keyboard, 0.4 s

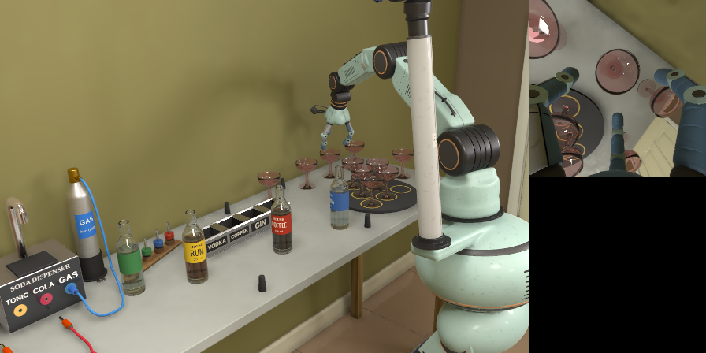R 233 620 2000, -8 95 29, 71 -15 69, 93, tips 0 -63 147, 52 30 147, -35 20 147. Base. Camera 776, -2 35 94, 100 6 0

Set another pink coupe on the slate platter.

> d1 f14 w4 x1
